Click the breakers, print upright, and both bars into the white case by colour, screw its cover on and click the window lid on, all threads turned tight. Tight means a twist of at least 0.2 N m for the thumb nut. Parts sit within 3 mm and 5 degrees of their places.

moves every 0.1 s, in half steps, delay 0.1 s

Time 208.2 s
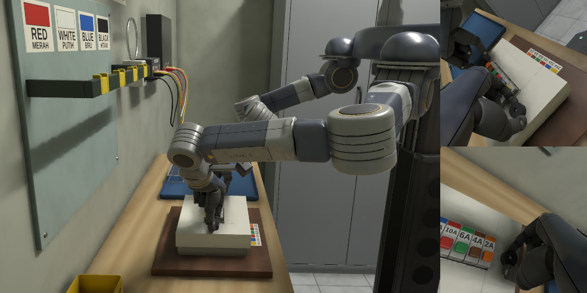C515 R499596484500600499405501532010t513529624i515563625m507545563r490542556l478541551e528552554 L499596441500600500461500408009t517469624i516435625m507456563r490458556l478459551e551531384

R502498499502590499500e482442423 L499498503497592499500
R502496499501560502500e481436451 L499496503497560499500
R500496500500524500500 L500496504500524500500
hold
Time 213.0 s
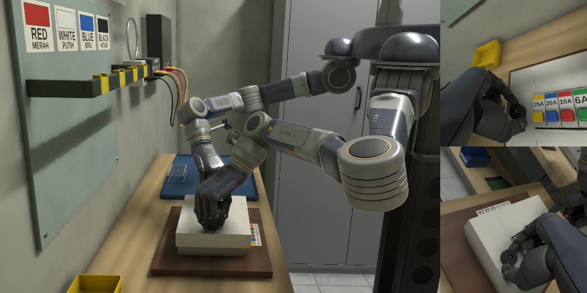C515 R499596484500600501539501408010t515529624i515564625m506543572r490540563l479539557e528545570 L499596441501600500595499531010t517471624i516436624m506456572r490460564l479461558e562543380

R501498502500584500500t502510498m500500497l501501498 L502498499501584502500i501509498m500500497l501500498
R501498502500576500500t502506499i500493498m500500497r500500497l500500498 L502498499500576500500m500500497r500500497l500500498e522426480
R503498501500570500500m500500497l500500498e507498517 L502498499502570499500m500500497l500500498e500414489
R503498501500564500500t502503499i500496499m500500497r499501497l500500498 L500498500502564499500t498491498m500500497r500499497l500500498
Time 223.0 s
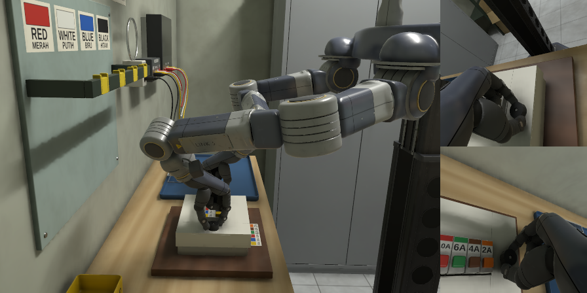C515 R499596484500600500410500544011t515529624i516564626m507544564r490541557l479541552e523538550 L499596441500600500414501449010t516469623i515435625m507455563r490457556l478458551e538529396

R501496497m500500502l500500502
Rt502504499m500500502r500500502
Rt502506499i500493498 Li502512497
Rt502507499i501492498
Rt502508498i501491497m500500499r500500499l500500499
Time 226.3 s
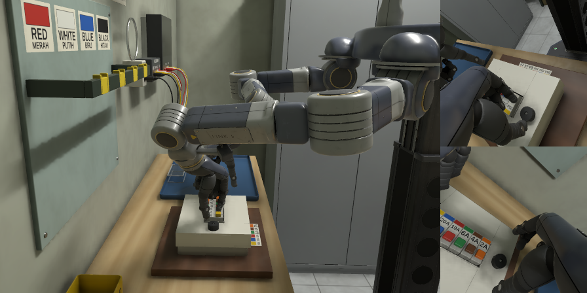C515 R499588484500600500400500501084t515493625i521600626m505585625r490540566l478539559e522530562 L499588441500600500443500418018t515476624i515430626m506457574r490459566l478461559e547525387

Rm501512499
Rm500504500
hold
Ri501500500
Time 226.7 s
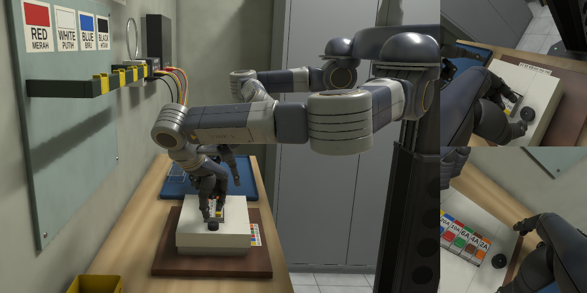C515 R499588484500600500400500501096t515488623i524606624m506606625r490540566l478539559e522530562 L498588441500600500443500418018t515476624i515430626m506457574r490459566l478461559e547525387

hold
Lt500504501i500495501m500500504
Lt500515502i500486502m499495523
Lt500527501i503473501m498472544
Lt500530498i507471498m499448545
Lt500522496i508479496m501444526
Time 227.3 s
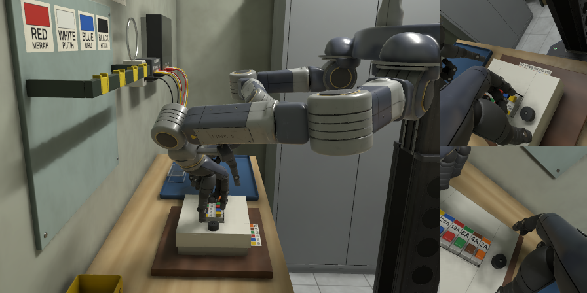C515 R499588484500600500400500501096t515488623i524605624m506606625r490540566l478539559e522530562 L498588441500600500443500418056t515497627i517409628m504443610r490459566l478461559e547525387

Lm502468507
Lm502483500
Li501497499
hold
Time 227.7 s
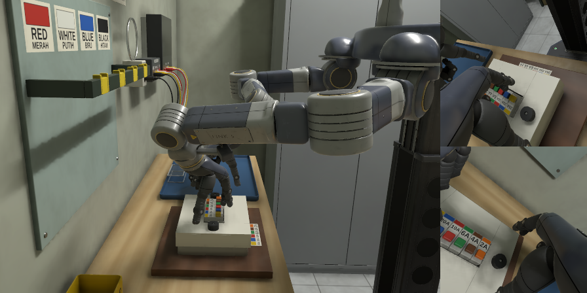C515 R499588484500600500400500501096t515488623i524605624m506606625r490540566l478539559e522530562 L498588441500600500443500418096t515512623i523396625m506397626r490459566l478461559e547525387

Lm500499499
hold
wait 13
Le497514503
Le500538504
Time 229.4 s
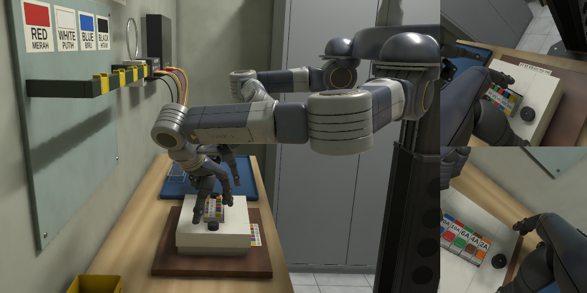C515 R499588484500600500400500501096t515488623i524605624m506606625r490540566l478539559e522530562 L498588441500600500443500418096t515513623i524395625m507394625r490459566l478461559e547525387

Le502550506
Le501550508
Le501552513
Rt500504501i500499500m500498500 Lt500495501i500502500m500502500e501556517
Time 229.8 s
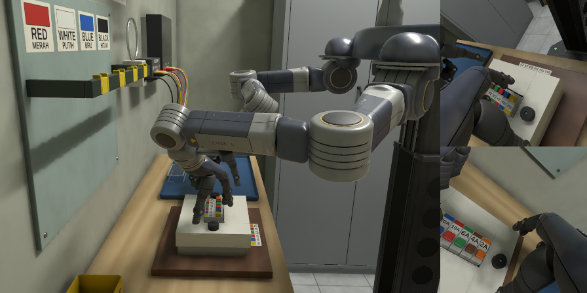C515 R499588484500600500400500501096t515488623i524605624m506606625r490540566l478539559e522530562 L498588441500600500443500418096t515513623i524395625m507394625r490459566l478461559e548535388

Rt500516502i500491501m500490500 L502500504500496500500t500485502i500511501m500511500
R501500502500498500500t500517502i500486501m500488500 L502500504500492500500t500483501i500512500m500513500
R501498502500494500500t500514500i500487500m500488500 L503498501498486501500t500487500i500509499m500513500
R503500503500492500500t500510500i500489500m500488500 L503498501498478501500t500489500i500509499m500512500
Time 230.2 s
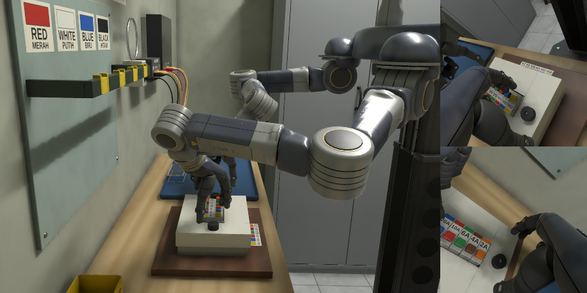C515 R499588484500600500400500500077t515503625i524594626m506596625r490540566l478539559e522530562 L498588441500600500447500415076t515497624i523407626m507405625r490459566l478461559e549542389

R503500503500490500500t500512500i500488500m500488500 L503498503500470500500t500485500i500512500m500512500
R503500501500488500500t500515500i500488500m500488500 L503500501500462500500t500484500i500513500m500512500
R503500501498484501500t500512500i500488500m500488500 L503500501500456500500t500488500i500512500m500512500
R503500501498482501500t500509500i500488500m500488500 L503500503500450500500t500493500i500512500m500512500
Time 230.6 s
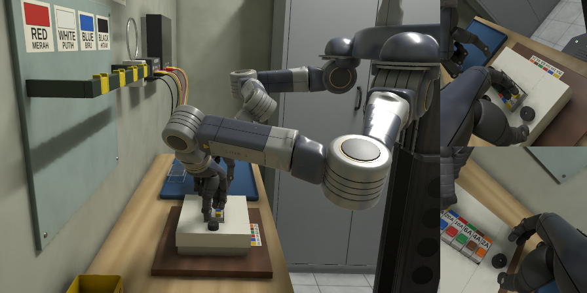C515 R500588484500600500400500491047t515518625i524579625m506581625r490540566l478539559e523530564 L499588441500600500470500405046t515481624i523421625m507420625r490459566l478461559e554545386

R501500502500482500500t500502500i500495500m500495500 L503500503500446500500t500499500i500505500m500505500
R502500504500482500500t500502500i500496500m500495500 L502500504500444500500t500498500i500505500m500505500e546514480
R503500503500480500500t500502499m500498499 L501500502500442500500t500498500i500501500m500501500
R503500501500478500500t500500499m500499500 L503500501500438500500t500501500
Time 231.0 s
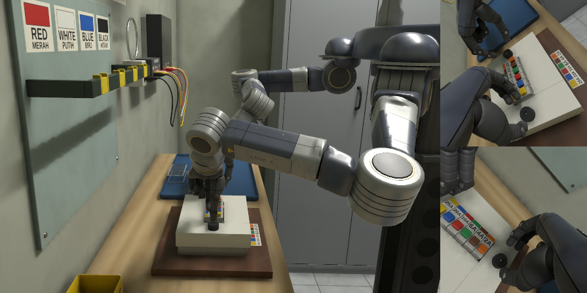C515 R500588484500600500403500477034t515523625i524571625m506572625r490540566l478539559e524530569 L499588441500600500512500401033t515477624i523429625m506429625r490459566l478461559e564549382

R503500501500480500500t500502500i500498500m500499500e504492520 L503500503501438502500t500498500i500501500m500501500
R503500503500480500500t500499500i500499500 L503500503501438502500t500499500
R502500504498480501500t500502500i500498500 L503500503500438500500t500499500e533502490
R501500502498480501500t500499500i500501500m500499500 L503500503500440500500
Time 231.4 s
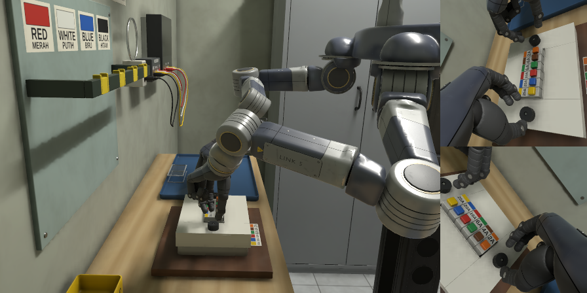C515 R500589484500600501408500462031t515524624i524569625m506571625r490540566l478539559e525529572 L499589441500600500556500417030t515476624i523431625m506430625r490459566l478461559e575553379

R501502502500480500500t500500501i500501500 L503498501500444500500
R501500502500482500500 L501498502500446500500
R502500504500484500500 L502500504500450500500
R503500503500486500500 L503500503500456500500
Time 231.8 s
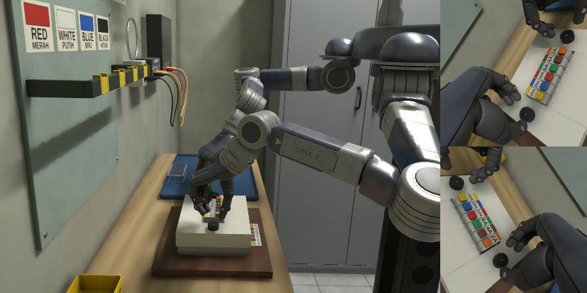C515 R500589484500600500414500449031t515524625i524570626m506570625r490540566l478539559e526529576 L499589441500600500585500448030t515476624i523431625m506431625r490459566l478461559e579553378

R503500501500488500500t500500499 L503500501500462500500e492506506
R503500501500490500500 L503500501500468500500
R501500502500492500500 L501500502500476500500
R501498502498494501500 L501500502499486498500
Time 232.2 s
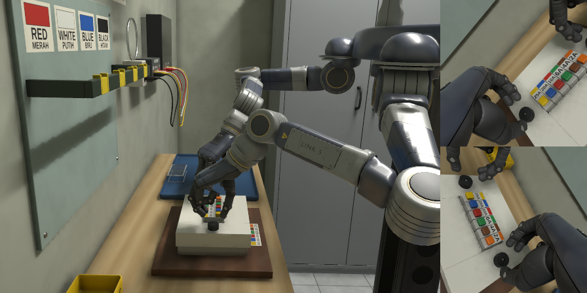C515 R500589484500600501419500441031t515524624i524570626m506570625r490540566l478539559e527529578 L499589441500600500596501473030t515476624i523431625m506431625r490459566l478461559e579556379

R503504501e501498502 L503506501499494498500
R503514501 L503514501
R503520501 L503518503
R503522501 L503520501
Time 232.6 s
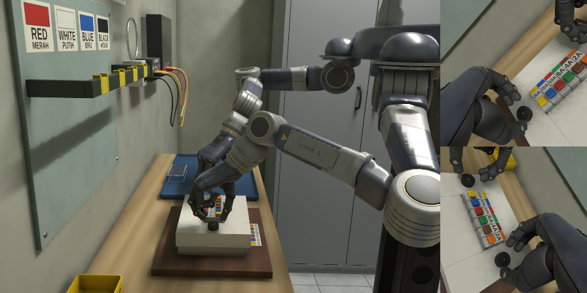C515 R500591484500600500420500440031t515524624i524570626m506570625r490540566l478539559e527529579 L499591441500600500597500478030t515476624i523431625m506431625r490459566l478461559e578557380

R503518501 L503518501
R503514501 L503514501
R503510501 L501510502
R503506501 L501506502
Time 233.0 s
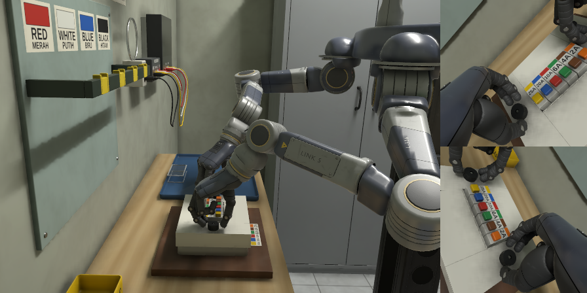C515 R500595484500600500420500440031t515524624i524570626m506570625r490540566l478539559e528532578 L499595441500600500597500477030t515476624i523431625m506431625r490459566l478461559e580559381

hold
hold
Rt500501500i500498500m500499500 Lt500498500i500501500m500501500
Rt500509500i500494500m500490500 Lt500495500i500510500m500510500
R501500502500502500500t500510500 Lt500495500m500507500
